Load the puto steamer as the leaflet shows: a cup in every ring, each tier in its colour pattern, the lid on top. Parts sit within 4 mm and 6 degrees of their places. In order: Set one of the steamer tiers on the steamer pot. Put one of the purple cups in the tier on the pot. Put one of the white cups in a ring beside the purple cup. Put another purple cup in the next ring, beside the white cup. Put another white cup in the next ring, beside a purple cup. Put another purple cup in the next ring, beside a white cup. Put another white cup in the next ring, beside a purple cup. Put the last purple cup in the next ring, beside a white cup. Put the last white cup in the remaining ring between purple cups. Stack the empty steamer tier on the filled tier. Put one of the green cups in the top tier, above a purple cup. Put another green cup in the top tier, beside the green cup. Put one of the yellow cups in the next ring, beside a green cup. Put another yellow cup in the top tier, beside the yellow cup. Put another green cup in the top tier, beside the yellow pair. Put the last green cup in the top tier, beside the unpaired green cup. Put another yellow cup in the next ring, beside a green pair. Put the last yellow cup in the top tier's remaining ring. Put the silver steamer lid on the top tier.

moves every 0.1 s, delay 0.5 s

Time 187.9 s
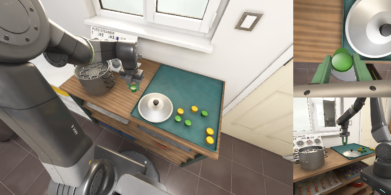C554 R482624358501600500595499468038e452511289

R455491531500504501500
R456492530501504500500
R456494530501503500500
R458498528
R463503525500501501500
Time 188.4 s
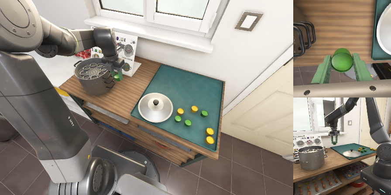C554 R455619377501600500592499461038e443514297

R474509517
R486513509
R494509503
hold
hold
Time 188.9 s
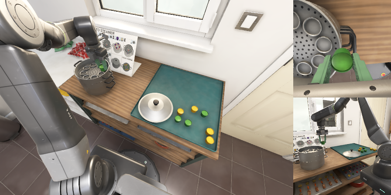C554 R431616394501600500589499455038e434521308

hold
hold
hold
R502499498
hold
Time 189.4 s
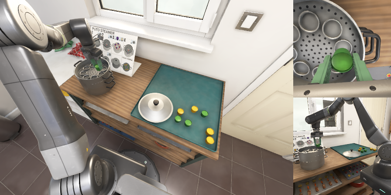C554 R423620399500600500589500455038e430525314

R501499498
hold
hold
R500512498
R500524498
R500526499
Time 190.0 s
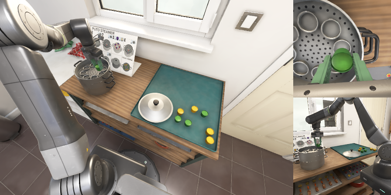C554 R423620399500600500589500455038e430525314

R500520499
R500512498
R501505498501500500511
hold
hold
R500499499
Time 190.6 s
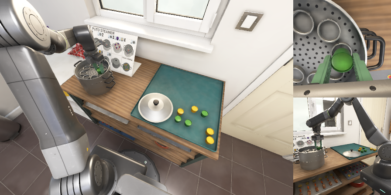C554 R423628398500600500589500455038e429527316

hold
hold
hold
R501486499
R502471498
